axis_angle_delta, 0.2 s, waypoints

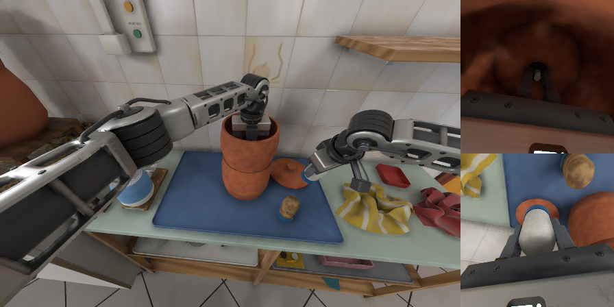R 427 -281 989, 36 -6 -93, -26 95 -16, 49. L 524 -79 996, 1 0 -100, -2 -100 0, 17. Base. Camera 121 -3 1346, 74 -3 -67, -4 -100 0

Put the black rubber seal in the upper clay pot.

right position: 0.1 0.0 0.0; rotation: 0.38 0.92 -0.06 0.1; gripper: 3.9
left position: 0.0 0.0 -0.4; rotation: -0.40 0.92 0.04 0.4
base: 0.0 0.0 0.0
